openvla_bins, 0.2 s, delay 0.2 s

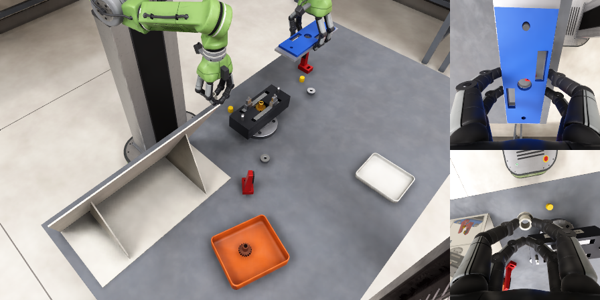R -27 -152 1004, 0 61 79, 80 -48 37, 15, tips 18 -14 146, 18 16 146, -18 6 145, -18 -4 146. L 255 -346 1072, -1 60 80, -70 -57 43, 69, tips 18 42 147, 18 -43 146, -18 -43 146, -18 42 146. Base. Camera 828, 1 -60 -80

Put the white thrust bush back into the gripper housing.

161 127 122 128 128 128 1 128 128 128 128 128 128 128 128 128 128 128 128 128 128 128 128 128 128 109 128 128 128 128 128 128 128 128 128 128 128 128 128 128 128
